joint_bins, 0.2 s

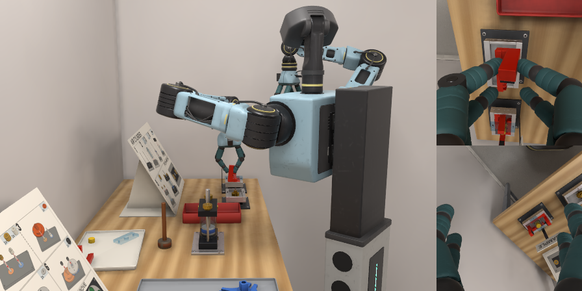R joints 14 120 14 117 -50 100 121, 331 -341 342, 0 0 -100, 0 100 0, 112, tips 19 -66 131, 19 66 131, -19 66 131, -19 -66 131. L joints 103 14 -99 102 -78 78 127, 381 -40 144, -2 -6 -100, 76 65 -6, 11, tips 19 14 130, 19 -13 132, -19 -21 131, -19 21 131. Torso joints 711. Base. Camera -569 1173 522, 63 -76 -19, -77 -64 -1

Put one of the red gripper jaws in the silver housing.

128 128 128 128 128 128 128 255 128 128 128 128 128 128 128 128 128 128 128 128 121 121 122 124 120 121 131 0 128 128 128 128 128 128 128 128 128 128 128 128 128 128 128 128
